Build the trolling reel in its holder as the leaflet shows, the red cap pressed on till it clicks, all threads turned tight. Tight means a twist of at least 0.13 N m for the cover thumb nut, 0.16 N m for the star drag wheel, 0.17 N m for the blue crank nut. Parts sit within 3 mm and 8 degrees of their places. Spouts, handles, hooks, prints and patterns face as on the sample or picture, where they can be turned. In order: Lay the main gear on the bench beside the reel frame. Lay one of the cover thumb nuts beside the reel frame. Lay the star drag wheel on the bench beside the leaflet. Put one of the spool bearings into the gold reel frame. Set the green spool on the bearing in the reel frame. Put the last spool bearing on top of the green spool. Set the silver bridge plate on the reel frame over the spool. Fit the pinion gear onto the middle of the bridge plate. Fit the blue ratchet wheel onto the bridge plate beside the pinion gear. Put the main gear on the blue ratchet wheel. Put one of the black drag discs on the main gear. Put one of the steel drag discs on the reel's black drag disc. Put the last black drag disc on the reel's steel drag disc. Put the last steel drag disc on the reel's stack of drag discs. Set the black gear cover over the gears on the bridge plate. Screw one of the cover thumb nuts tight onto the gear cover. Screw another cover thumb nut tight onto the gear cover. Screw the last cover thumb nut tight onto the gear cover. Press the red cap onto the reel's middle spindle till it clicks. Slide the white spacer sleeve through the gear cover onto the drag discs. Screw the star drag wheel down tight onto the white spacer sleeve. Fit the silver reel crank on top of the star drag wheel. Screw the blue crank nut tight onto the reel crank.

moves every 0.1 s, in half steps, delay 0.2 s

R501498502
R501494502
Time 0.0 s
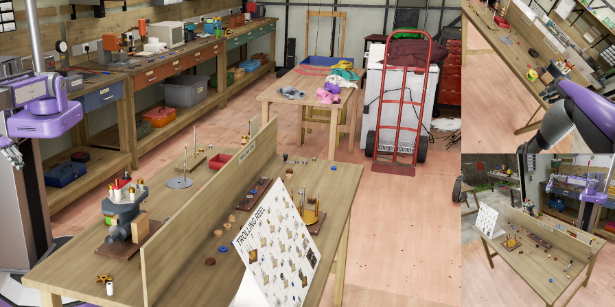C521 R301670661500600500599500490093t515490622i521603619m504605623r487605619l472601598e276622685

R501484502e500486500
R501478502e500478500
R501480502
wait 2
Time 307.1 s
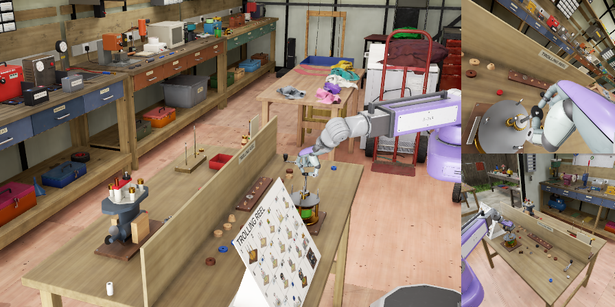C521 R570684667500600500436500577004t517529605i518565605m507533574r492529567l483531559e614632658

R502550501
R502552501
R502548501
R502540501
R502528501
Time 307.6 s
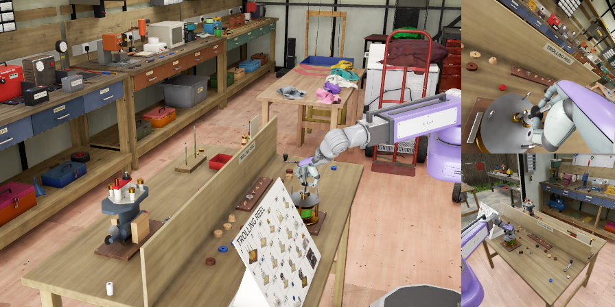C521 R570695668500600500436500577005t517529605i518565605m507533573r492529567l483531559e614641658

R501516503
R501506503
hold
hold
Rt500501499i501497499r500500499
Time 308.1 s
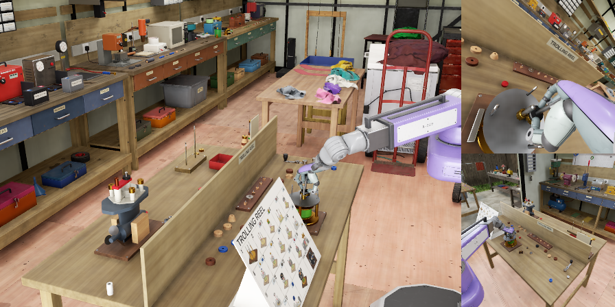C521 R570700668500600500436500577005t517529605i518565605m507533573r492529567l483531559e614646658

Rt501500500i500499500r500500499l500500499
Rt500499500i500501500r499500500l499500500
Rr499500500l500500501
Rt500498500i500502500r500500501l500500501
Rt500498500i500502500r501500500
Rt499495500i499506500m500500501
Rt499494501i499508501m500502505r500500503l501500504
Rt499495500i499507500m500502508r499501507l500500504
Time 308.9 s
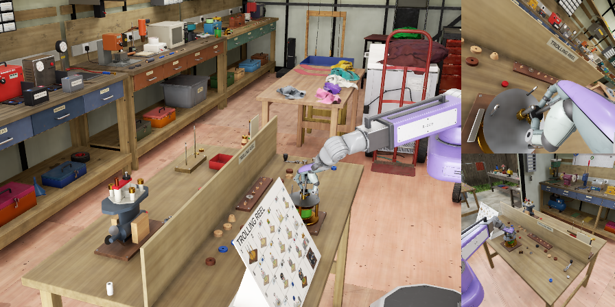C521 R570700668500600500436500577007t517527605i518566605m507533573r492529568l482531559e614646658

Rt500498500m500502508l500500506
Rm499503507r499502506l500502508
Rm499502506r500501504l500502507
Rr500501503l500501502
Rl500501502
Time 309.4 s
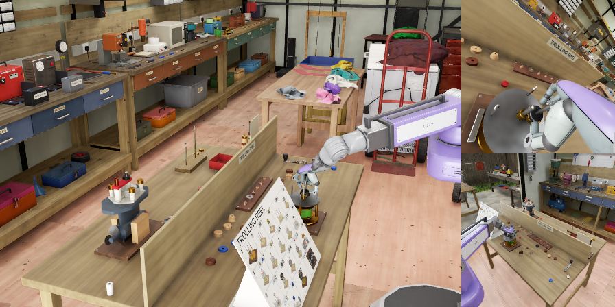C521 R570700668500600500436500577018t517521605i517574605m507535582r491530575l482531566e614646658

Rl500500502
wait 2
R502472501m500500501
R502446501
R502422501
R498416503
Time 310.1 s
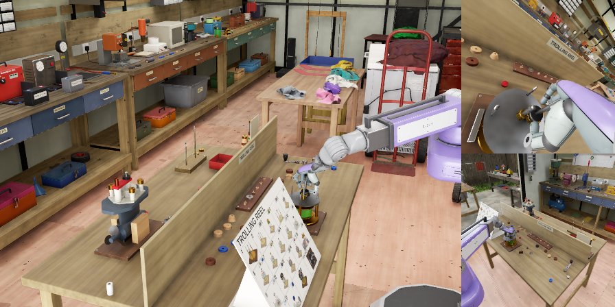C521 R570699668500600500436500577019t517521605i517575605m506536586r491532578l482532570e614645658

R478422517500504500500
R455442533500508500500
R433484546500516500500
R422524554500522500500
R420554553502528501500
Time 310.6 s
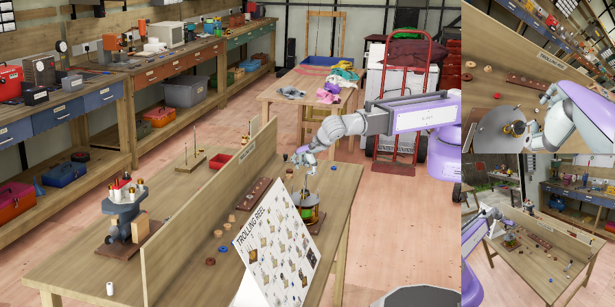C521 R566681670500600500438500579019t517521605i517575605m506536587r491532578l482532570e610630660

R424566553502530501500
R428566555501530503500
R429564558499530502500
R428560559500530500500
R428558559500530500500
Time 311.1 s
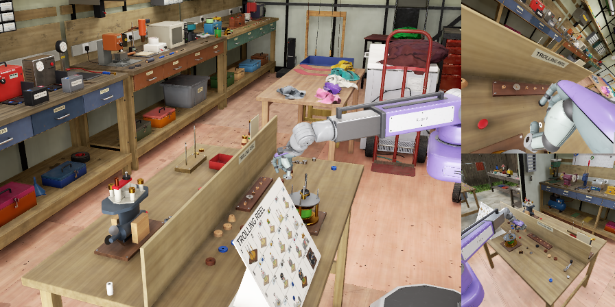C521 R549691682500600500455500589019t517521605i517575605m506536587r491532578l482532570e586640666

R426556558502526501500
R429554558501522503500
R438544545502514501500
R456530532500508500500
R476514516
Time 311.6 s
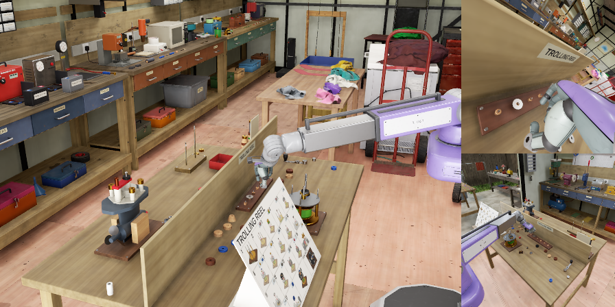C521 R530707696500600500478500598019t517521605i517575605m506536587r491532578l482532570e562653675

hold
hold
hold
hold
hold
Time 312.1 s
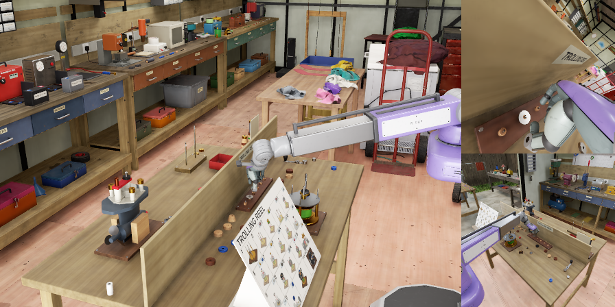C521 R522713702500600500483500599019t517521605i517575605m506536587r491532578l482532570e555658678

hold
R503496499
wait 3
R499512502
R497530501
R495540501
R497540501
R497532501
